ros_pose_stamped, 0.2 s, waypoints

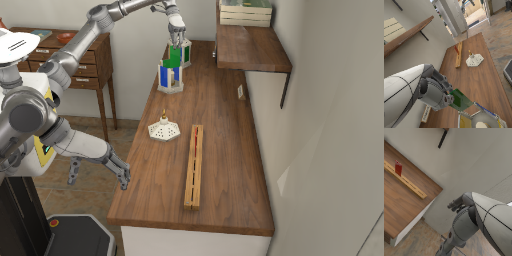R 405 -389 1179, 0 0 -100, 100 0 0, 104, tips 9 -10 133, 25 112 135, 7 113 135, -11 113 131. L 587 552 1158, 3 -4 -100, -42 90 -5, 0, tips 17 -43 134, 26 -57 135, 6 -58 135, -11 -46 60. Base. Camera 583 -923 1703, 6 82 -58, 100 -4 4
right_pose: {position: {x: 0.4046, y: -0.3890, z: 1.1786}, orientation: {x: -0.707, y: -0.708, z: 0.000, w: 0.001}}
right_gripper: {position: 0.1037}
right_thumb: {thumb_x: 0.0088, thumb_y: -0.0099, thumb_z: 0.1331}
right_index: {index_x: 0.0249, index_y: 0.1122, index_z: 0.1349}
right_middle: {middle_x: 0.0065, middle_y: 0.1127, middle_z: 0.1354}
right_ring: {ring_x: -0.0114, ring_y: 0.1131, ring_z: 0.1314}
left_pose: {position: {x: 0.5874, y: 0.5521, z: 1.1582}, orientation: {x: -0.218, y: 0.976, z: -0.024, w: 0.011}}
left_gripper: {position: 0.0000}
left_thumb: {thumb_x: 0.0174, thumb_y: -0.0430, thumb_z: 0.1336}
left_index: {index_x: 0.0262, index_y: -0.0570, index_z: 0.1351}
left_middle: {middle_x: 0.0062, middle_y: -0.0575, middle_z: 0.1347}
left_ring: {ring_x: -0.0109, ring_y: -0.0463, ring_z: 0.0599}
base: {forward: 0.0000, left: 0.0000, turn_left: 0.000}

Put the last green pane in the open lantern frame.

right_pose: {position: {x: 0.4047, y: -0.3897, z: 1.1784}, orientation: {x: -0.707, y: -0.707, z: 0.000, w: 0.001}}
left_pose: {position: {x: 0.5868, y: 0.5521, z: 1.1511}, orientation: {x: -0.218, y: 0.975, z: -0.026, w: 0.012}}
left_thumb: {thumb_x: 0.0173, thumb_y: -0.0580, thumb_z: 0.1277}
left_index: {index_x: 0.0237, index_y: -0.0489, index_z: 0.1322}
left_middle: {middle_x: 0.0062, middle_y: -0.0510, middle_z: 0.1312}
left_ring: {ring_x: -0.0109, ring_y: -0.0454, ring_z: 0.0605}
base: {forward: -0.0004, left: -0.0002, turn_left: 0.000}
